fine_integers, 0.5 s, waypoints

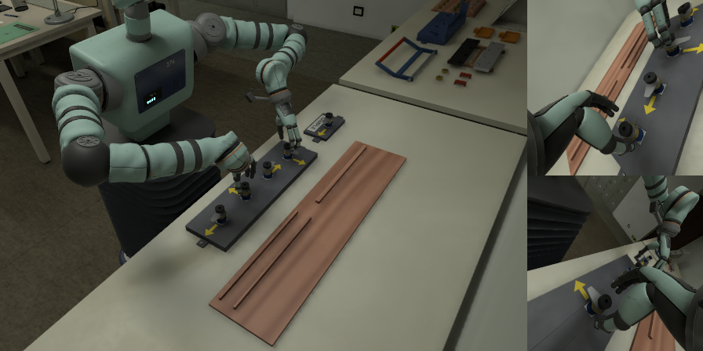R 439 -53 69, -1 0 -100, -24 97 0, 53, tips 13 6 105, 20 72 105, 5 71 105. L 436 159 71, 0 -1 -100, -92 39 -1, 54, tips 12 -9 105, 20 -75 106, 5 -74 106. Base. Camera 991 -681 795, -47 60 -65, 81 58 -5
43899,-5273,6878,3751,-31116,-37,5305,1256,577,10452,1955,7216,10537,502,7068,10535,43575,15948,7098,17280,-26233,148,5353,1241,-869,10459,1971,-7539,10593,542,-7426,10553,0,0,0

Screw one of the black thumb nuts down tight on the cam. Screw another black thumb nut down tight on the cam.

43785,-5150,6032,18679,-25205,-26,3861,1259,1424,10460,1955,6540,10539,502,6557,10531,43604,15873,6068,23285,-21061,66,3637,1263,-1637,10411,2016,-6659,10555,541,-6351,10510,-13,11,1
